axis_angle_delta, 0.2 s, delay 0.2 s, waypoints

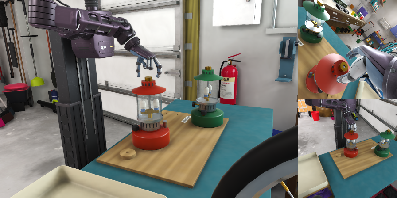R 444 -177 1120, 1 0 -100, 98 19 1, 66, tips 12 1 104, 20 79 105, 5 79 105, -8 33 56, -18 32 50. Base. Camera 870 -968 1281, -46 84 -28, 88 47 -4

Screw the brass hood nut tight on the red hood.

position: -0.1 -0.1 1.1; rotation: 0.80 0.15 -0.58 6.4; gripper: 7.0; thumb: 0.0 -0.2 0.0; index: 0.0 0.2 0.0; middle: 0.0 0.2 0.0; little: 0.0 0.0 0.0
base: 0.0 0.0 0.0
